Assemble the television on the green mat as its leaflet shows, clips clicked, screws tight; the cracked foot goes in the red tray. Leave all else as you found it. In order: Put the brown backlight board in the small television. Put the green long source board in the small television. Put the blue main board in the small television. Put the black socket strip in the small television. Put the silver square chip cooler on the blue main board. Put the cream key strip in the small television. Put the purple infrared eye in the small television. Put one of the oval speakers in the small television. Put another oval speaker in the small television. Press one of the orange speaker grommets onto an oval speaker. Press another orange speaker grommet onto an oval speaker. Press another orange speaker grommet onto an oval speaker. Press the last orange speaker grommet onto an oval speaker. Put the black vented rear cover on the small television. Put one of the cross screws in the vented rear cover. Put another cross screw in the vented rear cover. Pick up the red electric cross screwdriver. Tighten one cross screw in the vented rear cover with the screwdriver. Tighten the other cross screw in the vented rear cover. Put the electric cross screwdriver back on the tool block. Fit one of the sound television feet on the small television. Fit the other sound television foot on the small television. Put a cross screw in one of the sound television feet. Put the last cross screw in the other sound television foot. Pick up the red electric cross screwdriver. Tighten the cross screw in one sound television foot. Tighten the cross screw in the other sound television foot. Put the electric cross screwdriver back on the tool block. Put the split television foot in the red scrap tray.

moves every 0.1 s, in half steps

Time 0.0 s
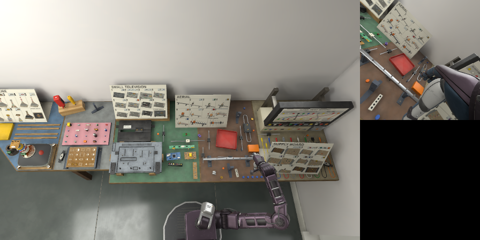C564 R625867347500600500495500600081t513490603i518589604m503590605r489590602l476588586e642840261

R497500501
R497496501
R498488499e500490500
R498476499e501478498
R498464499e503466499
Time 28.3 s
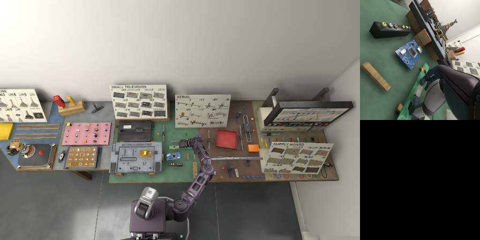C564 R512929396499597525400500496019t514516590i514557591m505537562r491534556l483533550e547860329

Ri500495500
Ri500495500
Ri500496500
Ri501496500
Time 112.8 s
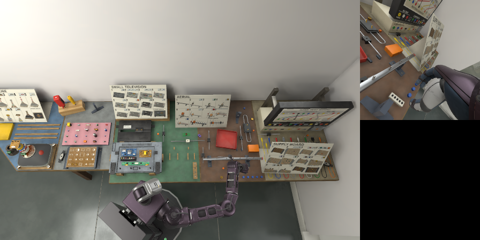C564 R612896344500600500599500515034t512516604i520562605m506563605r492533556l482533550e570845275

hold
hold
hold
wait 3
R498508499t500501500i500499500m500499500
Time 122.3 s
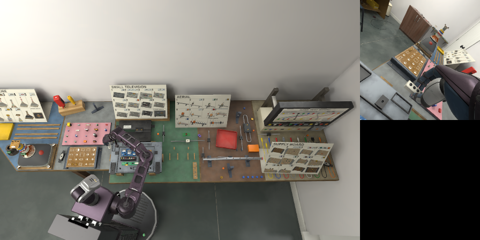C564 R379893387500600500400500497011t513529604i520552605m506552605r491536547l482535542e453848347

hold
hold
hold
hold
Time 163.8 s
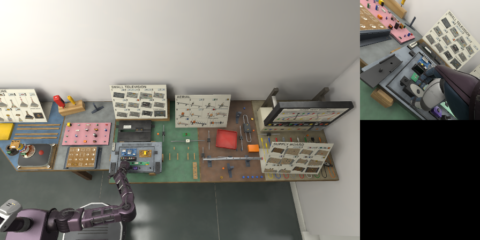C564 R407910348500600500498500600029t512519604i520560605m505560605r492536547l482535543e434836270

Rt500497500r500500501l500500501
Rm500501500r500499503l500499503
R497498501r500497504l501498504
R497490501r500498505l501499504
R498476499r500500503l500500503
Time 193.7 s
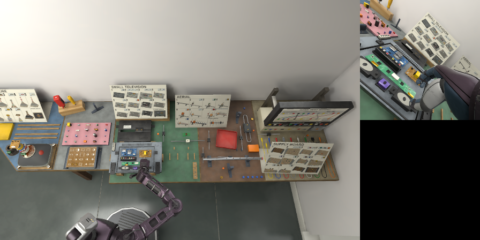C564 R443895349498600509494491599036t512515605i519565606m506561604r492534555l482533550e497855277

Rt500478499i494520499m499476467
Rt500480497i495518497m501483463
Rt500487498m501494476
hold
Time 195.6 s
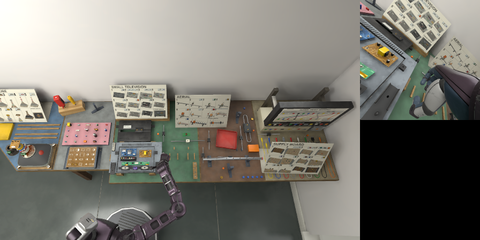C564 R476900359499600503506497600018t514518590i514559591m505537563r492534555l482533550e501850273

R594510531496510498500t500502500
R582510525498508499500t500501500i500498500
R557506516498506499500t500505499i501494498m500500498r500500498l500500499
R535504511t500501500i500498500m500500499r500499500l499500500
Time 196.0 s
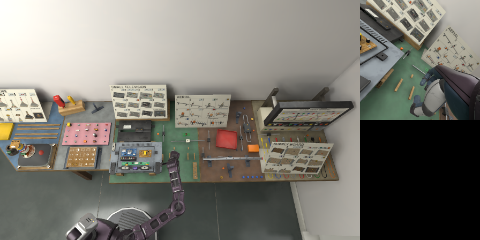C564 R493902364499600500511500599015t514519590i514557591m505537562r492534555l482533550e500850275

R513500505i500502500m500500501l500500501
R504498502501502498500i499504501m500500501r500500501l500500501
hold
hold
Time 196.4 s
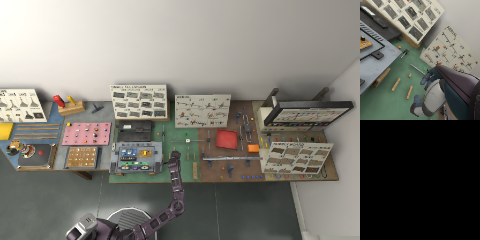C564 R495902365500600500513500599015t514520590i514559591m505537562r492534555l482533550e500850276

hold
B500498503
B503491511
B506481524
R503502499 B510471537
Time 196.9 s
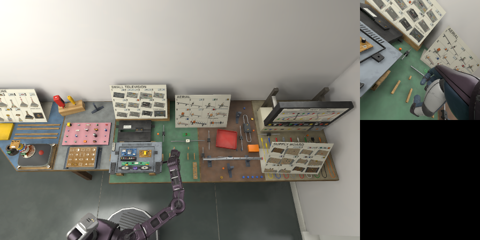C564 R494902368500600500509500600015t514520590i514559591m505537562r492534555l482533550e502850279

B513462548
B516454558
B518449565
B520444572
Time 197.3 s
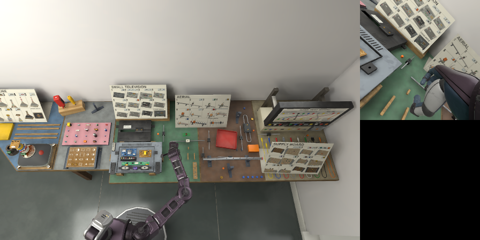C564 R490902384500600500493500600015t514520590i514559591m505537562r492534555l482533550e512850297

B522441576
B522439578
B522441576
B521443573
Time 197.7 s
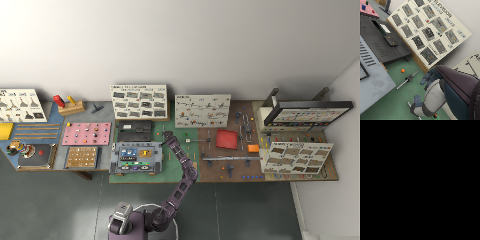C564 R480902404500600500471500596015t514520590i514559591m505537562r492534555l482533550e521850325

B519447568
B516453560
B514460551
B511468540
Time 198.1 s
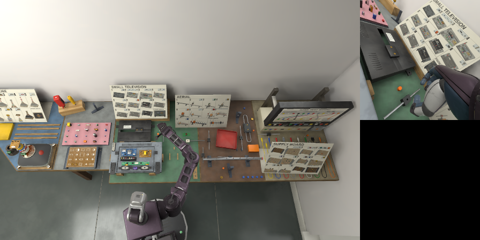C564 R468902419500600500454500589015t514520590i514559591m505537562r492534555l482533550e523850348

B507478528
B504488515
hold
hold
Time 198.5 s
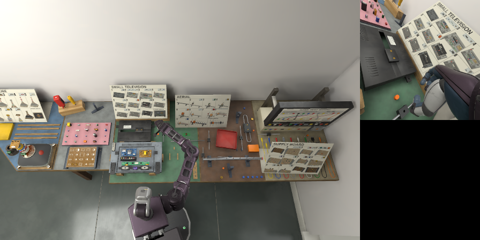C564 R464902423500600500449500586015t514520590i514559591m505537562r492534555l482533550e523850355

hold
hold
hold
hold
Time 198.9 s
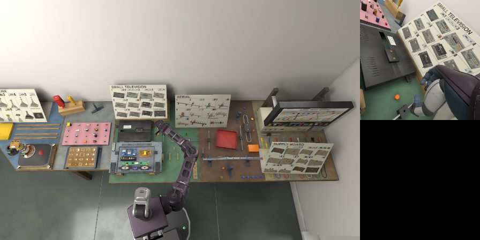C564 R465902423500600500450500586015t514520590i514559591m505537562r492534555l482533550e523850354

hold
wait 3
R497508496
R495520497
R492544498
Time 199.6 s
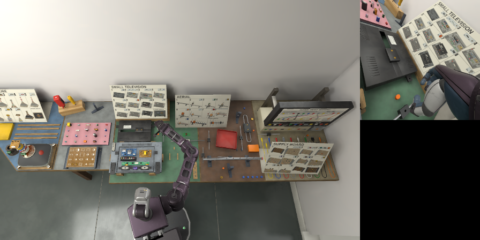C564 R464904422500600500450500586015t514520590i514559591m505537562r492534555l482533550e522851354

R492564498500498500500
R490586497
R488596498
R490592497501498498500
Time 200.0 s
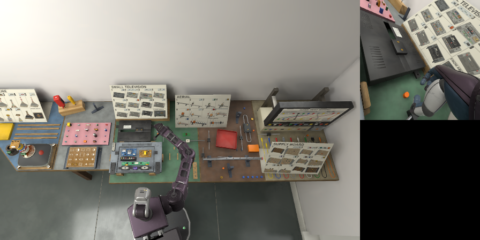C564 R462919423500600500449500586015t514520590i514559591m505537562r492534555l482533550e517858353

R495574497
R498550499
R499530497502500501500
R499514497
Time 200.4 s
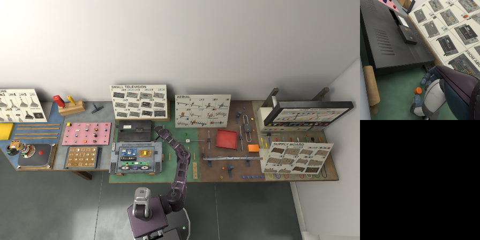C564 R462931423500600500448500585015t514520590i514559591m505537562r492534555l482533550e511864352

hold
hold
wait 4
R498496499
hold
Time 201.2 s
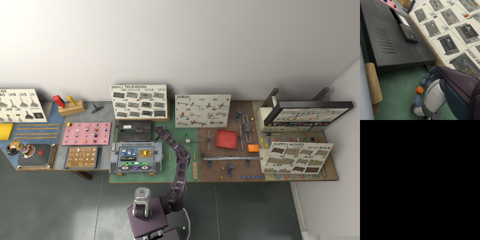C564 R462931423500600500448500585015t514520590i514559591m505537562r492534555l482533550e511864352

hold
hold
Rt501505500i501495500
hold
Ri501495500
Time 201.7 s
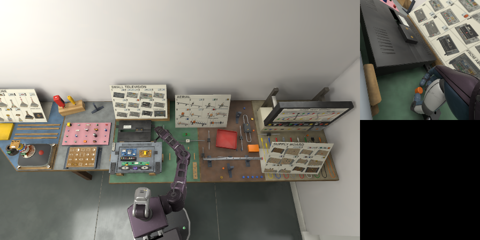C564 R462931423500600500448500585009t514524590i515555591m505537562r492534555l482533550e511864352

Ri500495500
Rt500501500i500495500
Rt500497500i500495500
Ri501495500
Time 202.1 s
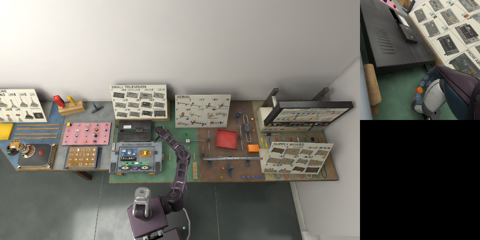C564 R462931423500600500448500585007t514524590i515550592m505537562r492534555l482533550e511864352

Ri501495500
Ri501495500
Rt500499500i501495500
Rt500502500i500499499
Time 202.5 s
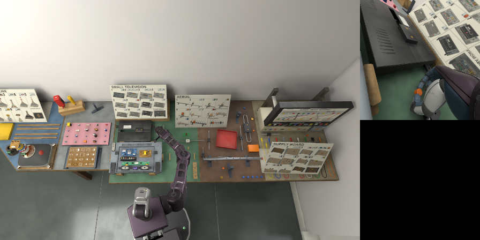C564 R462931423500600500448500585007t514521590i516545592m505537562r492534555l482533550e511864352

Rt500506498i500498497m500500498r500500498l500500498
Rt500507498i500497497m500500497l501500498
Ri501494497r500500497
R499492497m500500497l501500498
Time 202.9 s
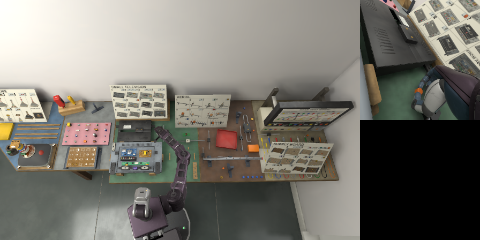C564 R462931423500600500448500585004t515525590i516547592m505537560r492534553l483533548e511864352

R499482497r500500498
R499458497m500500497r500500498l500500498
R499430497e531464509
R496408491500498500500m500500497r500500498l500500498e539454511
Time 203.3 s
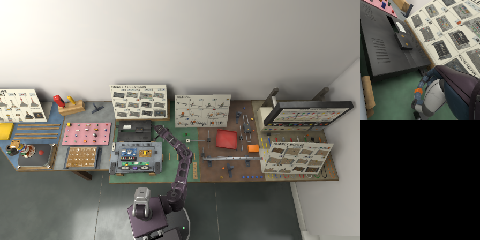C564 R462924423500600500448500585004t515525591i516547593m505537557r492534551l482533546e514860353

R488398480500496500500r500500498e540450510
R478404464500494500500t500504498m500500498r500500498l500500498
R469420448500490500500i501492495m500501498r500501498l500501498
R462444435498488499500
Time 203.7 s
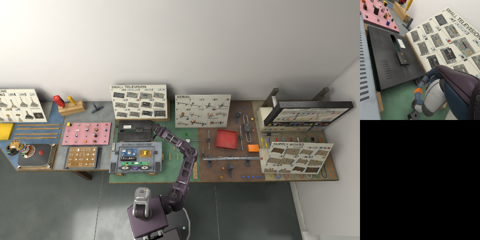C564 R457905415500600501444499583004t515525591i515547592m505537554r492534548l482534544e522852354

R456464425498486499500
R450480418497484501500
R446488409499482502500r499501499l500501499
R441492402500480500500
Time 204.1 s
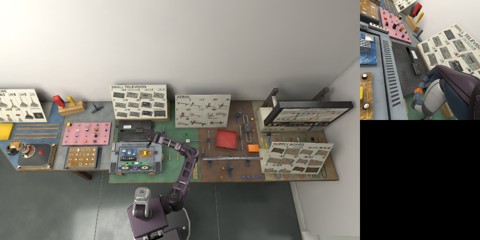C564 R448901400500600501435499576004t515525591i515547592m505538553r492535548l482535543e524852353

R436492393498478499500
R432492388498476499500e479506505
R431492385498476499500e471508508
R430492387500478500500e462512507
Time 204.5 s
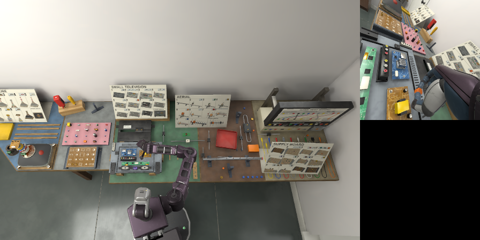C564 R436900381500600501426500567004t515525591i515547592m505538553r491535547l482535543e521854354

R430492387499478502500e452516506
R433492391499478502500
R439492396498480499500
R448496410498482499500
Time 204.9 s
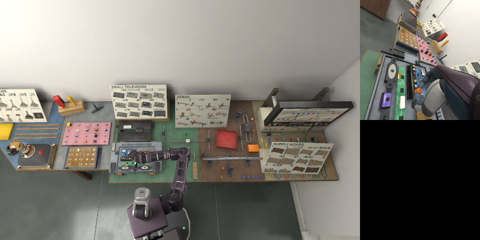C564 R424898361500600500417500556004t515525591i515547592m505538553r491535547l482535543e511857355

R457500426500486500500e453506503
R468512445500490500500e463494506
R476528463500492500500e474498502
R486538479
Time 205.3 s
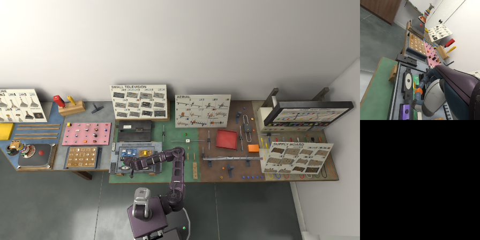C564 R417902349500600500413500549004t515525591i515547592m505538553r491535547l482535543e503857356

R494540490
R498528495
hold
hold
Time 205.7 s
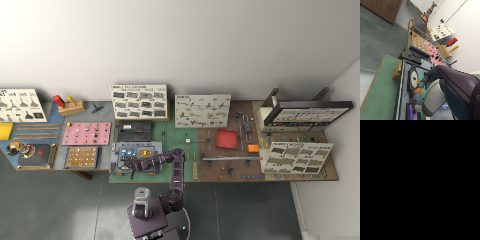C564 R416906348500600500413500549004t515525591i515547592m505538553r491535547l482535543e502861355

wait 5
R498500499
R499504502
R501506503
R499506502
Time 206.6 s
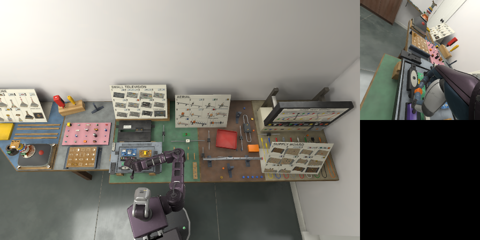C564 R417907349500600500413500549004t515525591i515547592m505538553r491535547l482535543e503861354

R498504499
R499506497
R499508497
R499508497t499503498r500501500
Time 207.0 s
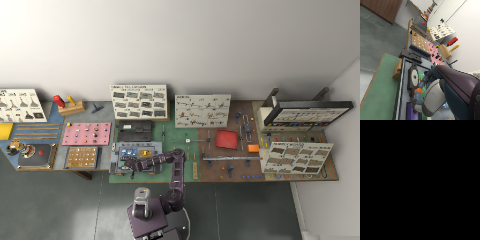C564 R416909349500600500413500549004t515525591i515547592m505538553r491535547l482535543e503861354

R499508497
R498508499t498501499i501494496
R498508499t499500499i501495497m500500501r500500501l500500501
R498506499m500499502r500499502l500499502
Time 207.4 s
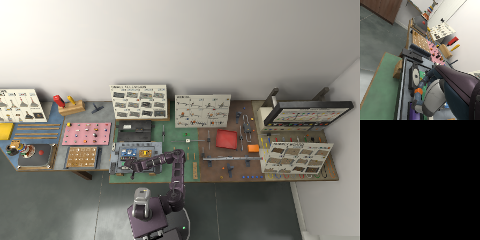C564 R416910349500600500413500548005t514525591i515547592m505538553r491536547l482535543e503862354

R498508499m500499503
R498510499t499502499i501495497
R498510499t499503499i501494497m500500501
R498510499t499504499m500501499r500501499
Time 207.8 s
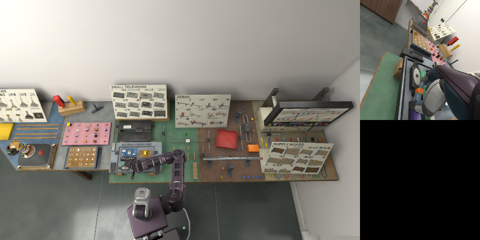C564 R416911349500600500413500548004t514524590i516546591m505537556r491535549l482534545e503863353

R498510499m500501498l501501499
Rt500504498i502493497r500501498
R498510499i501493497m500500498l500501499
hold
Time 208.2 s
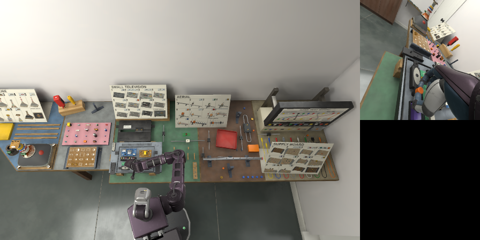C564 R417911349500600500413499549004t514525590i517546591m505538554r492536548l482535543e503863353

Rt500504498l500500499
R498500499500500500500
hold
hold
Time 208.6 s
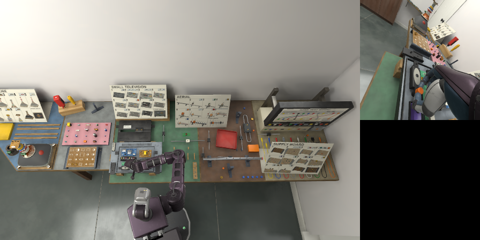C564 R416911349499600500412499548004t514525591i516546592m505537553r492536547l482535543e503863353

hold
R498500499
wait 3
Rt500504498
Rt500502499i501497499
Rt500499500i500501500
Rt500497500i500502500
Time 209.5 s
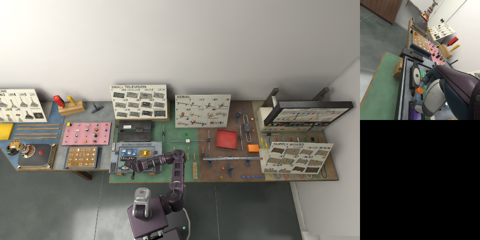C564 R417911349499600500413499548005t514524591i516547592m505537553r492536547l482535543e503863353

Rt499495501i499505500
Rt500495500i499509500m500499503r500500501l500499502
Rm500500505r500497503
Rt500497499m500500506r500498505l500498505
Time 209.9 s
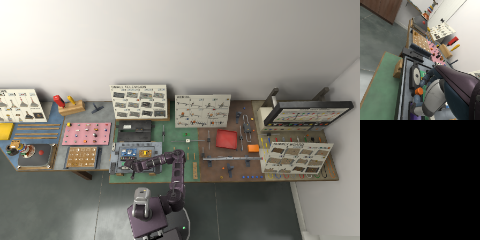C564 R416911349499600500413499548014t514519591i515554592m505537555r492535548l482534544e503863353

Rt500501500i499503500m500500505r500499503l500500503
R499496497t500504500m500500504r500500502l500500502
R499490497m500500503r500500502l501500501
R498470499m500500502
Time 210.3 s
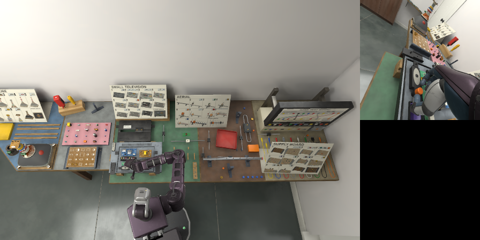C564 R416911349499600500413499548013t514521591i514557592m505537561r492534552l481534547e503863354

R498448499i500499500r500500502l500500501
R506438501501500498500r500500502l500500501
R521444507502500496500l500500501
R540462514505502496500r500500502l500500501
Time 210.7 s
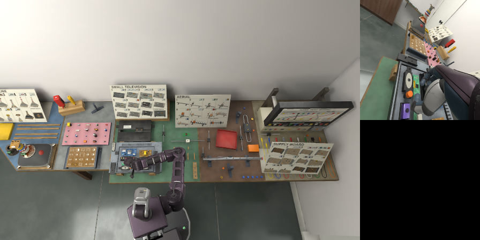C564 R418900349500600501413500548011t514523591i514556592m505537562r492534554l482533548e504857356

R559482522507502495500r500500501l500500501
R578498527508504493500e572478497
R596504536512506490500
R609506541512506490500l501500501
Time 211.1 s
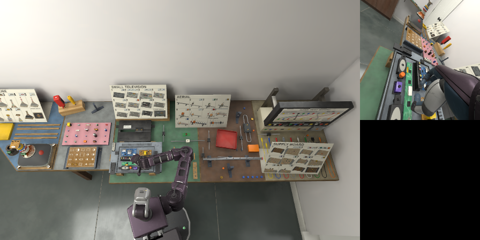C564 R433898355504600506414500551011t514523591i514556592m505537562r492534555l482533549e518853355

R614506541514506491500
R616506542514506490500
R616506542514506490500
R613506543513506489500e593468451
